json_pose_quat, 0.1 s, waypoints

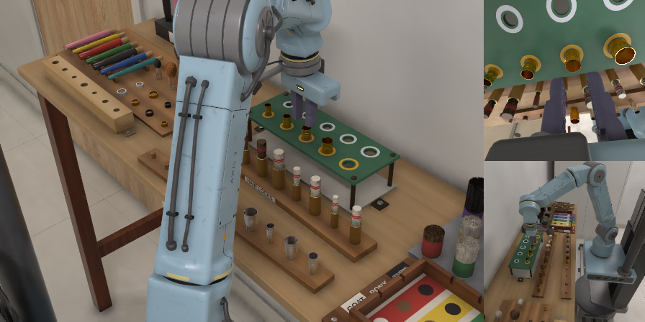R 483 252 123, 0 0 -100, -1 -100 0, 22. Base. Camera -193 -477 765, 48 64 -60, 78 -63 -5
{"arm": {"position": [0.483, 0.252, 0.123], "rotation": [0.002, 1.000, -0.003, 0.000], "gripper": 0.022}, "base": [0.000, 0.000, 0.000]}

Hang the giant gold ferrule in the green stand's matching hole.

{"arm": {"position": [0.447, 0.255, 0.143], "rotation": [0.000, 1.000, 0.000, 0.000], "gripper": 0.028}}
